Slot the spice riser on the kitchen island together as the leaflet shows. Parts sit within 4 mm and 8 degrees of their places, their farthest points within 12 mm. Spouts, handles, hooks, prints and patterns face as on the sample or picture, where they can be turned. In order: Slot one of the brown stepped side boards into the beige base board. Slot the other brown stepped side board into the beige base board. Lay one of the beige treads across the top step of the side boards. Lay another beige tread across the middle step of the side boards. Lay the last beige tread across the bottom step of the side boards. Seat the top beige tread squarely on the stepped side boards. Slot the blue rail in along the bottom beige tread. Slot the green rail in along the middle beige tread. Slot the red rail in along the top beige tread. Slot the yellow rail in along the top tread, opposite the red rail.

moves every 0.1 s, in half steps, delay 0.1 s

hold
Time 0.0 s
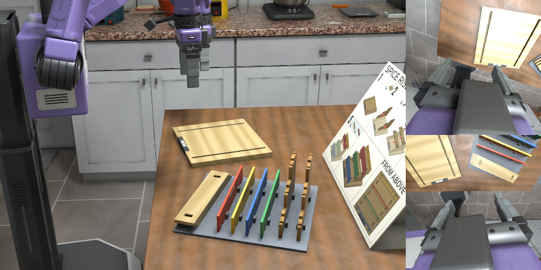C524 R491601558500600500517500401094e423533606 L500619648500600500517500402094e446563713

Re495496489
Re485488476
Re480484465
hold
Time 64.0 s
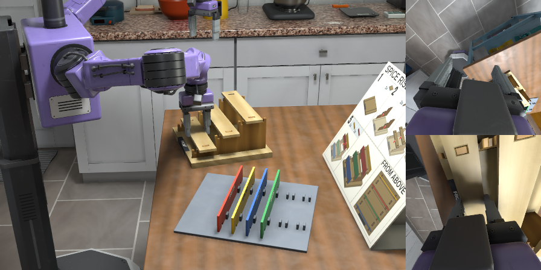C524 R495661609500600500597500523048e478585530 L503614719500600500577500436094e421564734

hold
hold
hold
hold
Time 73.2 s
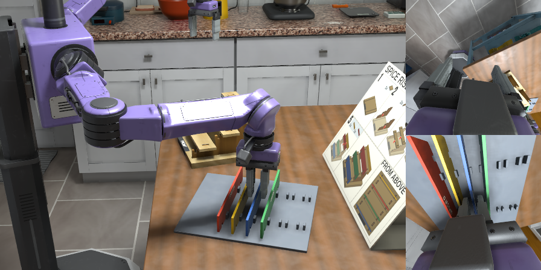C524 R530662519500600500596500470021e447605504 L504615719500600500577500436094e421564734

hold
R500500500500500500479
hold
hold
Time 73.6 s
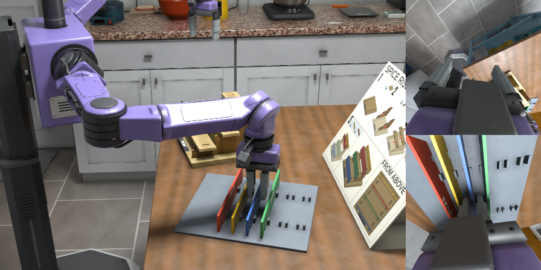C524 R530663520500600500596500470004e447605504 L504615719500600500577500436094e421564734

hold
R498498501
R498484501
R500470500
R500458500
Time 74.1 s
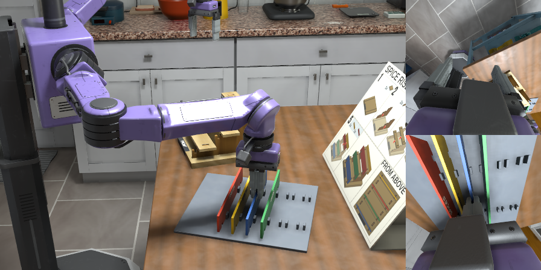C524 R530660520500600500596500470004e447605504 L504615719500600500577500436094e421564734

R500458500
R498470501
hold
hold
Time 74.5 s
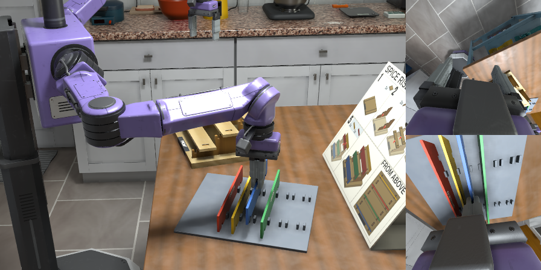C524 R530654520500600500596500470004e447605504 L504615719500600500577500436094e421564734

hold
R498478507
R493454517
R481436541
R466432567500498500500
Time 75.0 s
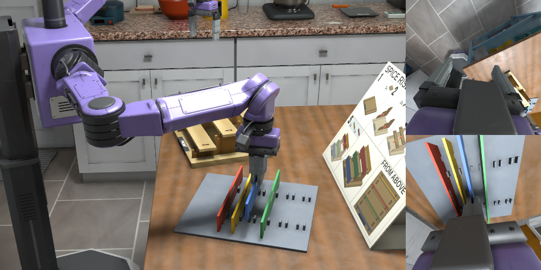C524 R529649521500600500596499470004e447604504 L504615719500600500577500436094e421564734

R455444591500490500500
R449458606501482502500
R447474613501476502500
R445482615501474502500
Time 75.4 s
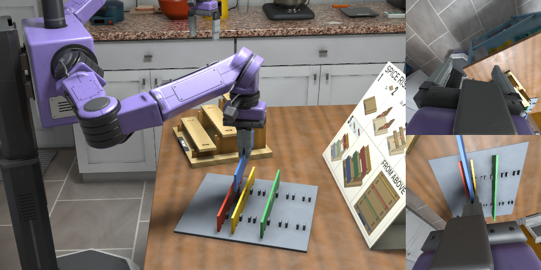C524 R521640538501600499597499477004e447604504 L504614719500600500577500436094e421564734

R443490616501474502500
R443494616501474502500
R443496616502474501500
R444498618502474501500
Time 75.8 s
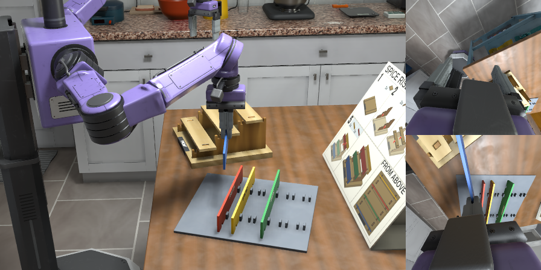C524 R511638559501600499600499493004e450601505 L504615719500600500577500436094e421564734

R444498618502474501500
R442498618501474502500
R441502616501474502500
R441508616500476500500
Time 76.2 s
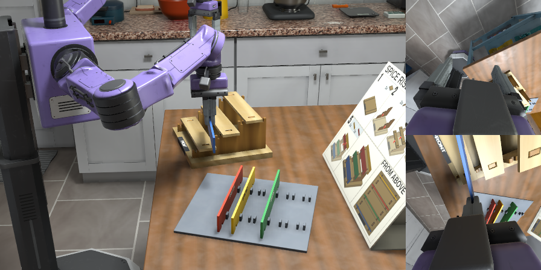C524 R501637580501600499600500510004e459592510 L504615719500600500577500436094e421564734

R443518616502478499500e563450554
R446530611502482501500e564458560
R455548593e559476557
R465560571
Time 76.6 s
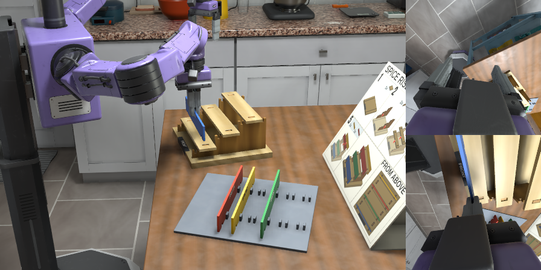C524 R491641600501600499597500522004e470584521 L504614719500600500577500436094e421564734

R479560542
R489548520
R496530507
R499512502
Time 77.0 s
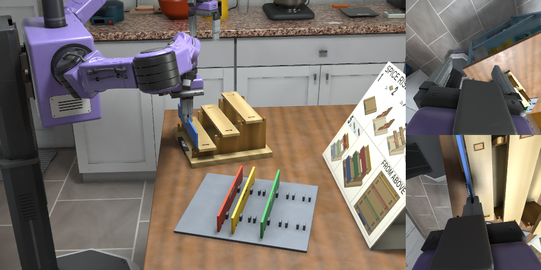C524 R488651607500600500597500523004e475584525 L504615719500600500577500436094e421564734

hold
hold
R500506500500498500500
R500512500
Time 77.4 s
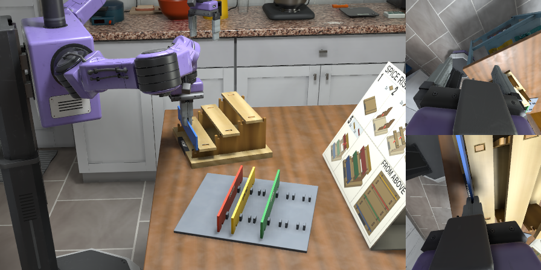C524 R488652608500600500597500523004e475585526 L504615719500600500577500436094e421564734

R500518500
R500520500
R500524500
R498528501
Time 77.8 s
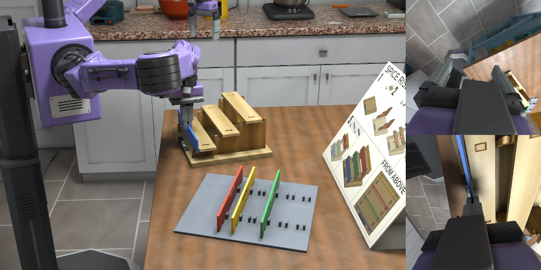C524 R488655608500600500597500524004e475586526 L504614719500600500577500436094e421564734

R498532501
R500532500
R500524500
hold
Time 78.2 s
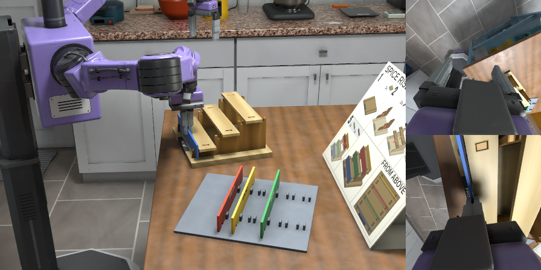C524 R488659608501600500597499524004e476587526 L503614719500600500577500436094e421564734

hold
hold
R500522500
R500526500
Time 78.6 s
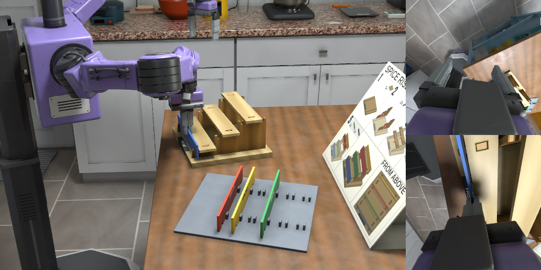C524 R488659608501600500597499524004e476587526 L503614719500600500577500436094e421564734

hold
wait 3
R500510500
R500498500
R500496500
